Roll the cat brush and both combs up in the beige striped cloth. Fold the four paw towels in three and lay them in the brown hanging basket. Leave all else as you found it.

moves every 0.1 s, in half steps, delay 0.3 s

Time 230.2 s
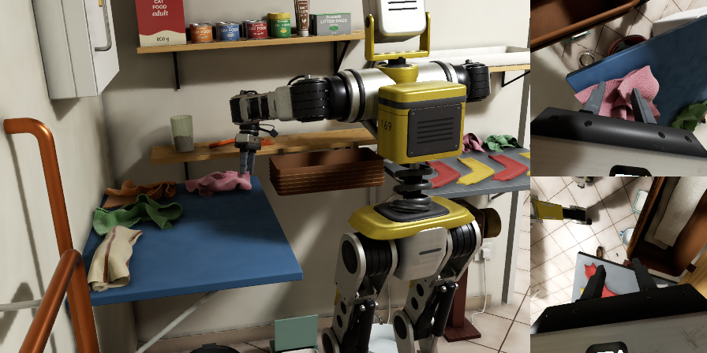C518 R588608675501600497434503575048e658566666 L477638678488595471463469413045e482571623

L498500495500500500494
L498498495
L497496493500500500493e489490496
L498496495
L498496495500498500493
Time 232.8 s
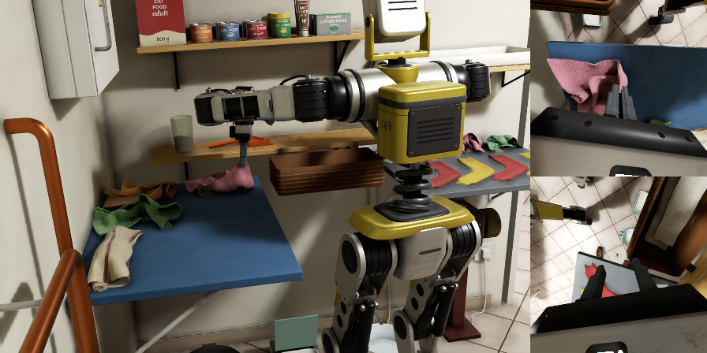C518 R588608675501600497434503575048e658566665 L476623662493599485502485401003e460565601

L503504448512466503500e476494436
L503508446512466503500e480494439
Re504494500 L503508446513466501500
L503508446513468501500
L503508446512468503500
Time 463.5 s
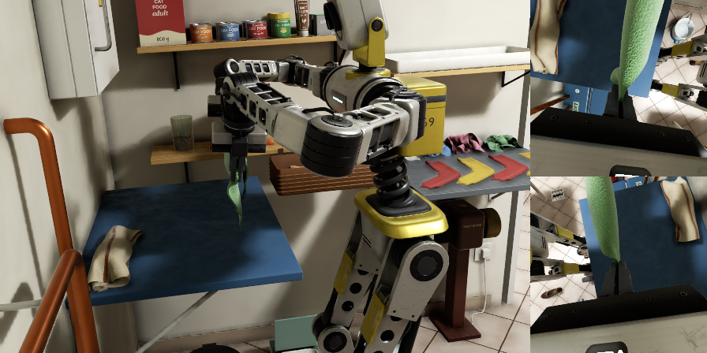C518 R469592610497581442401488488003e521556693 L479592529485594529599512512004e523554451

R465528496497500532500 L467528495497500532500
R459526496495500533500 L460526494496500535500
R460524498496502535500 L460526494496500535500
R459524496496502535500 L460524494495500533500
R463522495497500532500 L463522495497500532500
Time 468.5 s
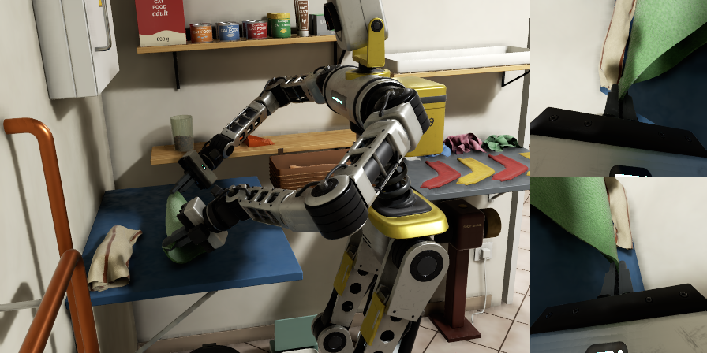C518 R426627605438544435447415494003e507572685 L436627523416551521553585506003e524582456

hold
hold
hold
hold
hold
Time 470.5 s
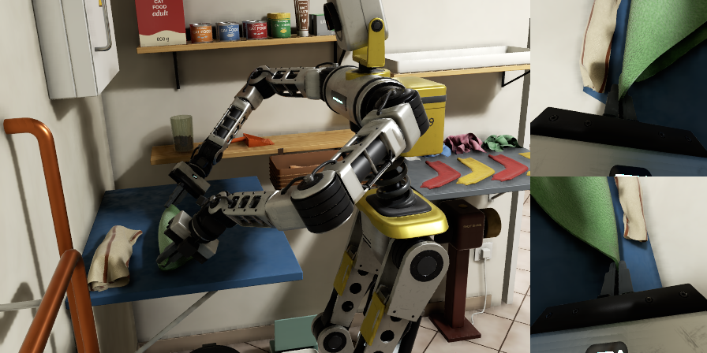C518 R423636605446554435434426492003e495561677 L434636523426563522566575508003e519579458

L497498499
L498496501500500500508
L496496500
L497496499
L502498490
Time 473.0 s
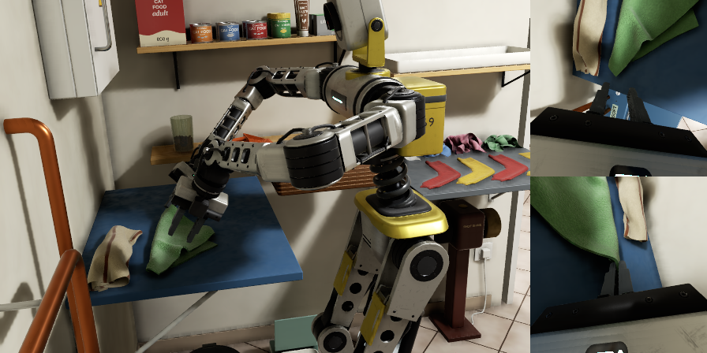C518 R423636605446555435434426492003e495561677 L447620523451586511587548513033e515560458

L517510569497494479503e455494566
L518508571496494482500e458494569
L516508572496494482503
L515508570498494481500
L517508569498494481504
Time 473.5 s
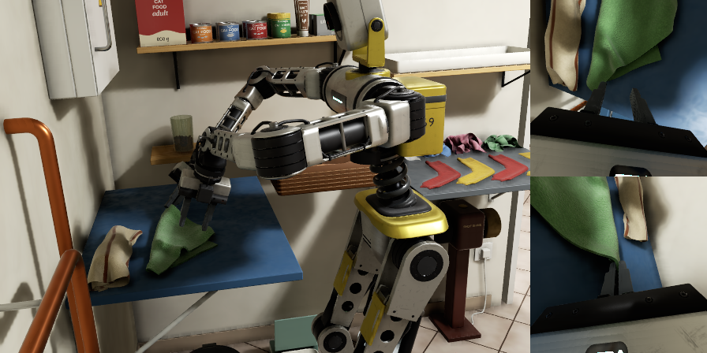C518 R423636605446555436434426492003e495561677 L451623541467594506593531517043e501560474

L517508569496496480500
L518508571496496480503
L518506571498494481500
L516506565499494483500
L509504540500496489500
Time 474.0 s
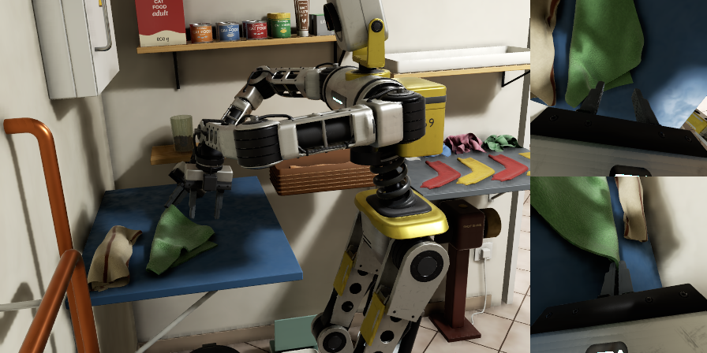C518 R423636605446555435434426492003e495561677 L456625560484599501597515521050e493562494

L504502514
L500500500500500500500
hold
L498502501
L496516502
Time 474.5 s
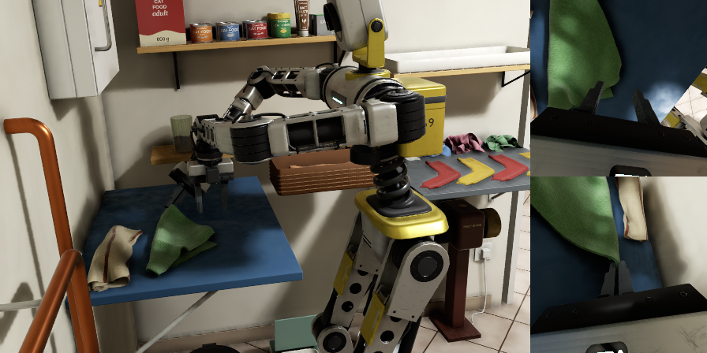C518 R423636605446554435434426492003e495561677 L459626573497600499597503525053e491564508

L495532504500498500497
L494538507
L494538507500498500500e502514514
L494538507501498502500e500510515
L493538505501498502497e502518514
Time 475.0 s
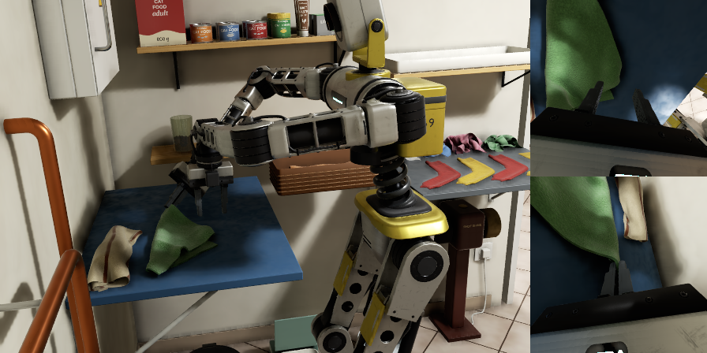C518 R423636605446555435434426492003e495561677 L459630574497600499597503525050e491566509

L493538505500498500500e504522514
L494534507500498500500
L498526505
L498516501
L500512500
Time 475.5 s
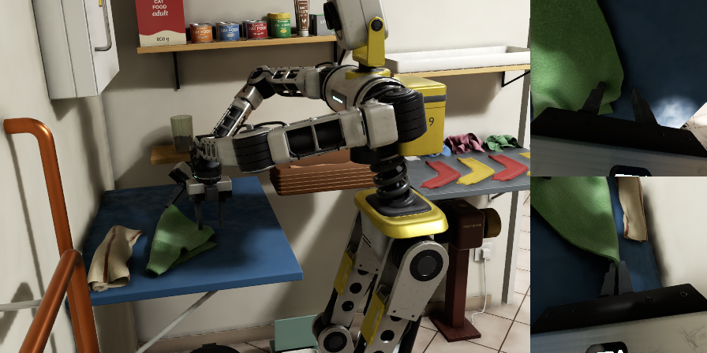C518 R423636605446554435434425492003e495561677 L457640576497600499596504527047e491571513

L500510500500500500495
L497508499
L497508499500500500494
L496508500
L496508500500500500494
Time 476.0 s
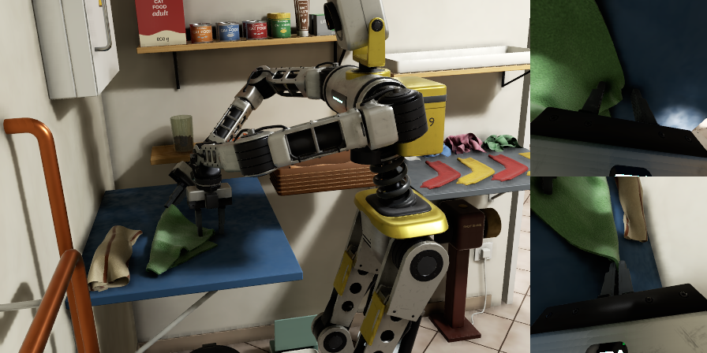C518 R424636605446554435434425492003e495561677 L456644576496600499596504527042e492573515

L495508498
L495506498500500500494
L492506497
L495508498500500500495
L494508496
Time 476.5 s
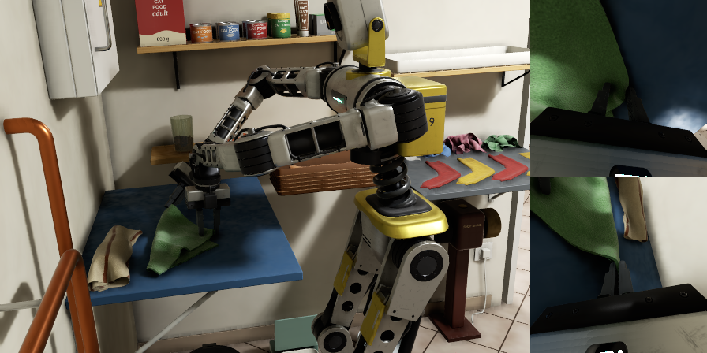C518 R424636605446554435434425492003e495561677 L455644576494600498596506527030e492573515

L494506496499500503495
L492506497
L494506496499500503493
L492506497498500505493
L492504497497500508500
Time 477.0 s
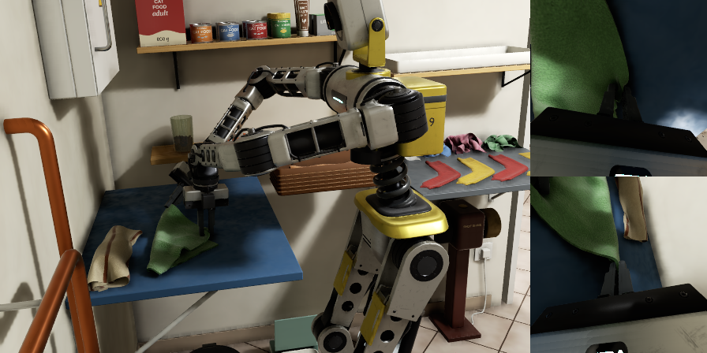C518 R424636605446554435434425492003e495561677 L453644575492600498596508528014e492573515

L494504496
hold
hold
hold
Re503504503
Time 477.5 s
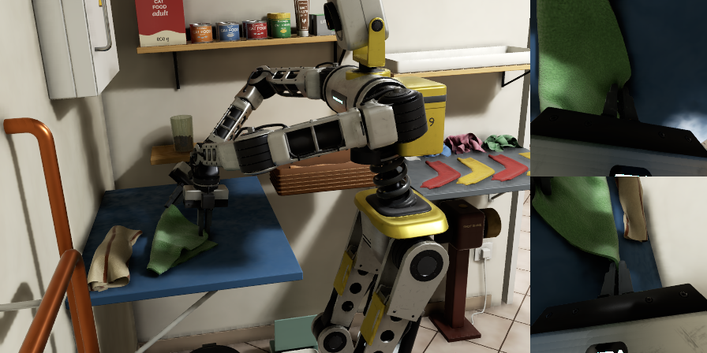C518 R424636605446554435434425492003e495561677 L452644575488599496595513527006e492572515

Re506512504
hold
Re506510504
hold
Re506510504 L499504498500500500500
hold
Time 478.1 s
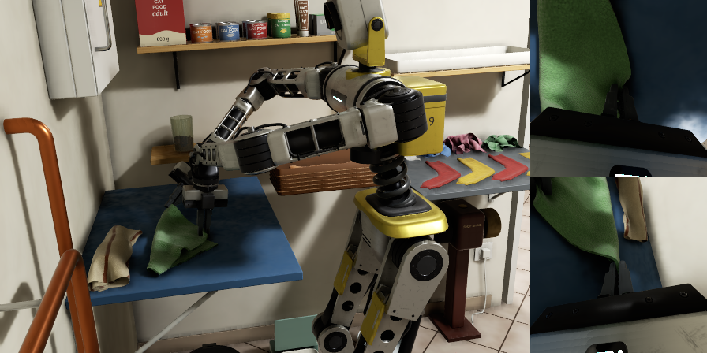C518 R423636605446555436434425492003e496562678 L452644575488599496595513527006e492572515

Re506508504
hold
Re503510501
hold
Re506508504
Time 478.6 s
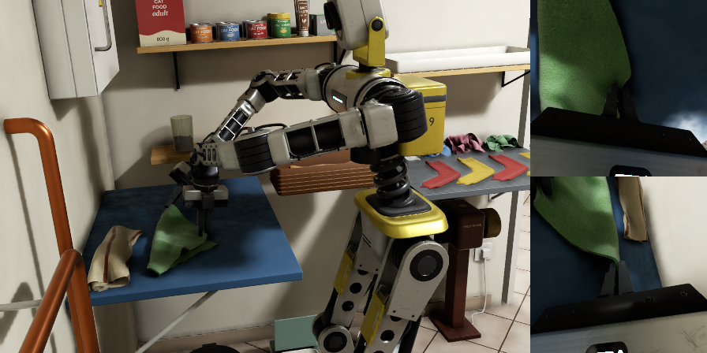C518 R423636605446554435434425492003e497565679 L452644575487599496595513527006e492572515

hold
Re506506504
hold
Re505510502
Re508514503
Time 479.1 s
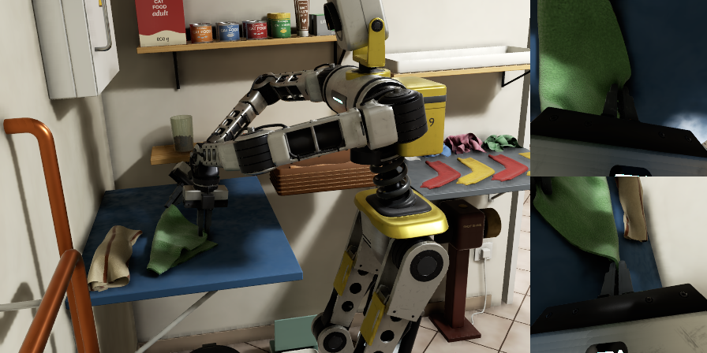C518 R424636605446554436434425492003e499566680 L452644575487599496595513527006e492572515

hold
Re508514503
Re511520504
Re516524506
R502494499501500497500e508512503 L500498496
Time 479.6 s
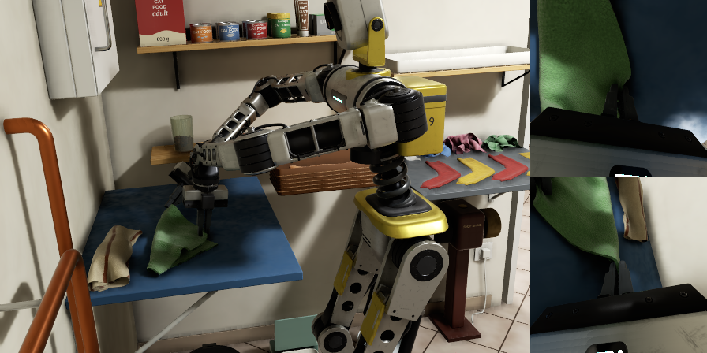C518 R423636605446554435434425492003e501570680 L452644575487599496595513527006e492572515

R504480498502500495500e500482504 L500482491503500501500
R505466496504502494500e493462503 L499466487506502499500
R508464494506502493500e495460504 L498456486506502499500
R509464496505502491500e497466503 L499456487506502499500
R508464499503502492500e502474505 L501458487506502499500
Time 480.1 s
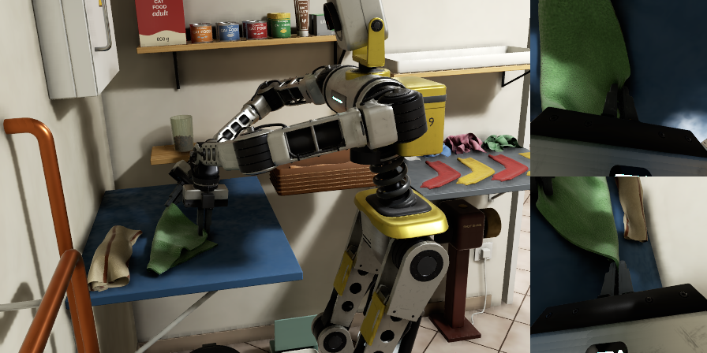C518 R424633605448556436432427491003e502569682 L452642574487599498595513527006e491570512

R507464497503502492500 L501458487506502499500
R509464496505500491500 L499458487504502500500
R510462493504500489500 L500458485506502499500
R511460486505502487500 L498458477509502500500
R513458479507502486500 L497456469511504500500
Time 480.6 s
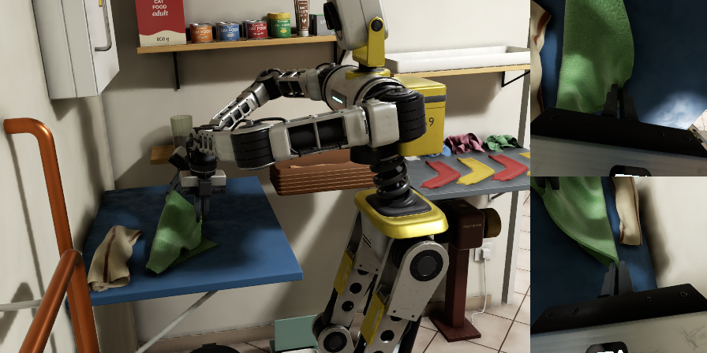C518 R426623604451563440427432490003e502562683 L451630570487599504596511526006e491565504

R514456476509502485500 L498458466511504500500
R514456478509504485500 L499458468511504500500e510478454
R514456478509502485500e483476486 L497456469511504500500
R514456478509502485500e483472486 L496456467511502500500
R514456476507502486500e482472484 L496456467511502500500
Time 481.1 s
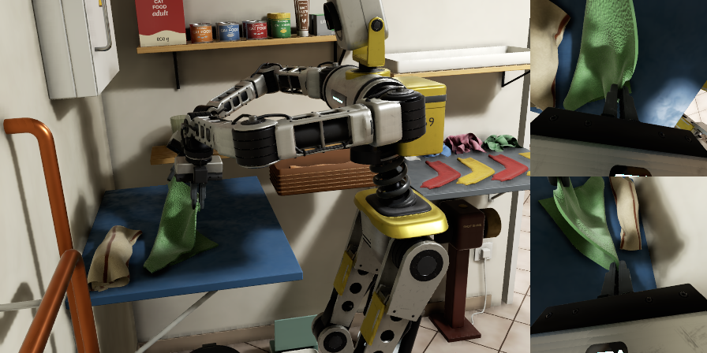C518 R429613600457571444420441487003e501558682 L451619564488599512597509524006e493562494

R516458478507502486500 L499458468511504500500
R514456478509502485500 L497456469511504500500
R514456478508504483500 L499456468511504500500
R514456476508504483500 L496456467511504500500
R511456475509502485500 L497456469511504500500
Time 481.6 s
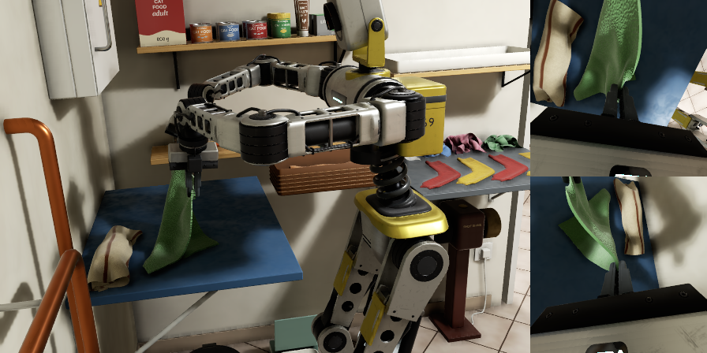C518 R433601594466580451413453485003e496551678 L450607555488597522597507522006e497557482

R511456475509502485500 L497454469513504499500
R514456476508502483500 L497454469513504499500
R514456476508502483500 L497454469511504500500
R513456475508504483500 L498456470511504500500
R513456475509504485500 L495454469513504499500
